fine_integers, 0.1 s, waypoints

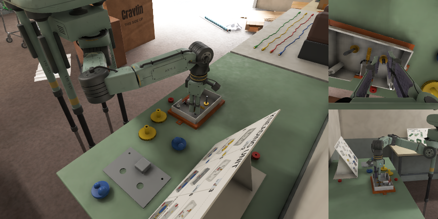R 700 128 45, 0 0 -100, 26 -97 0, 19. Base. Camera 1060 -445 622, -52 54 -66, 74 67 -3
69970,12798,4458,-31099,-4147,-53,1924,0,0,0

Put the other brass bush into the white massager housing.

69973,12797,3606,-31116,-4140,-250,1153,17,-10,-3
